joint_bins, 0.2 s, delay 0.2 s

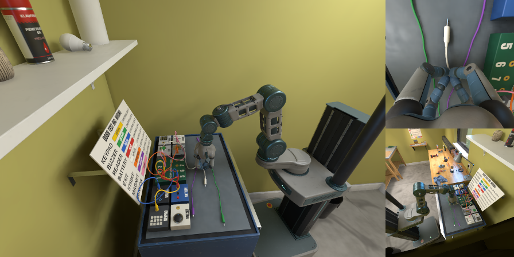R joints 12 -7 7 112 0 57 51, 574 -68 997, 7 -1 -100, 56 -83 5, 6, tips 0 -13 155, 10 0 155, 0 13 155, -12 0 155. Torso joints 595. Base. Camera 771 561 1676, -19 -81 -55, -97 23 -1

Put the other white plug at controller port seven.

128 128 128 128 128 128 128 32 128 125 129 128 128 128 128 129 128 127 128 128 128 128 128 128
